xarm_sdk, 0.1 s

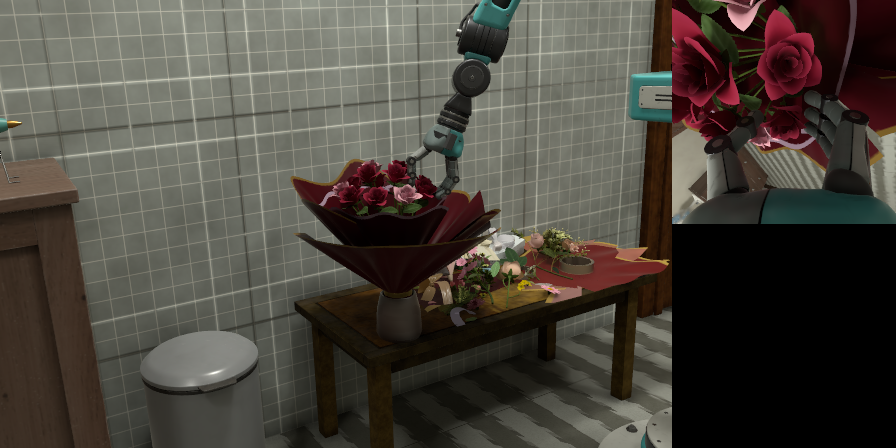R 343 499 336, 14 40 -91, -38 -82 -42, 43, tips 0 -30 121, 19 27 123, 0 28 123, -19 28 123. Camera -714 1235 604, 86 -43 -25, -46 -89 -6
arm.set_servo_cartesian([342.7, 498.9, 335.9, -155.3, 2.2, -24.0])
arm.set_gripper_position(345)
arm.move_thumb(0.0, -29.5, 121.5)
arm.move_index(19.3, 27.3, 122.6)
arm.move_middle(0.0, 28.3, 122.9)
arm.move_ring(-19.3, 28.1, 122.7)

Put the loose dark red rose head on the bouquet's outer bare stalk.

arm.set_servo_cartesian([342.5, 497.9, 336.4, -154.4, 1.9, -23.9])
arm.set_gripper_position(381)
arm.move_thumb(0.0, -32.5, 121.5)
arm.move_index(19.3, 30.2, 122.6)
arm.move_middle(0.0, 30.2, 122.9)
arm.move_ring(-19.3, 31.1, 122.7)
